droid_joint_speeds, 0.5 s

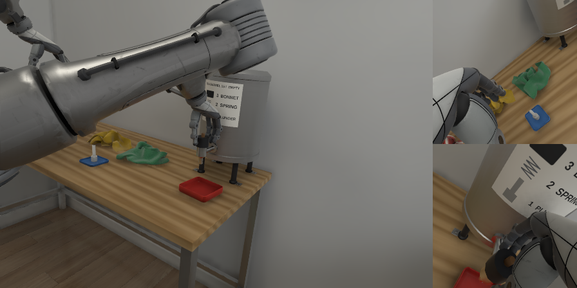R joints 109 48 -99 83 -97 60 -113, 710 -79 983, -1 1 -100, 100 -6 -1, 53, tips 13 16 134, 25 86 136, 7 86 135, -11 83 132. L joints 39 101 2 118 -82 89 -141, 435 356 1133, 0 0 -100, -100 0 0, 104, tips 9 10 133, 25 -112 135, 6 -113 135, -11 -113 131. Torso joints 605. Camera 39 -595 1226, 79 54 -29, 58 -81 10

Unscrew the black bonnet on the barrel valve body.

[0.11, -0.55, -0.21, -0.66, 0.32, 1.00, 1.41, 0.51, 0.000, 0.003, 0.000, 0.000, -0.003, 0.000, 0.000, -0.004, -0.001, 0.000, 0.000, 0.000, 0.03, 0.00, -0.02, 0.00, 0.00, 0.00, 0.00, 0.00, 0.000, 0.000, 0.000, 0.000, 0.000, 0.000, 0.000, 0.000, 0.000, 0.000, 0.000, 0.000, -0.002]
